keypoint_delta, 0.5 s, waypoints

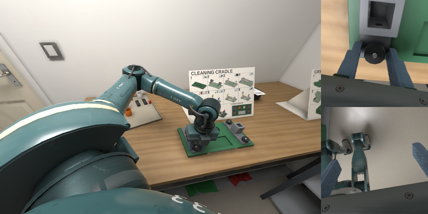R 435 141 -134, 0 100 0, 65 0 -76, 110. L 155 423 268, 0 100 -1, 100 0 4, 39. Base. Head 49 37. Camera 463, 0 60 80, 100 0 0

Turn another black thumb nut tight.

R500500500 L500500500461501553540500447 B500500500
